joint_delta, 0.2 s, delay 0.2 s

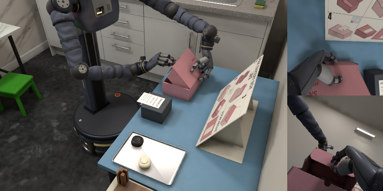R joints 36 18 -85 85 -94 -59 133, 542 84 130, 85 50 -19, 21 3 98, 4, tips 15 36 125, 24 55 126, 7 55 125, -10 40 66, -21 39 59. L joints 63 20 -54 48 75 -74 67, 680 111 99, -26 -77 -58, -62 -33 71, 49, tips 16 -15 125, 24 -78 126, 7 -79 126, -10 -40 66, -22 -39 59. Torso joints 679. Base. Camera 1228 -882 890, -53 56 -64, 75 67 -3

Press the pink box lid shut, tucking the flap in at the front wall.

R524559539610693656436496t500505499i500500499m500498500r500500499l499500500 L493504498512495508502501t497501500i500500500m500502500r500500500l500500500 B500500500
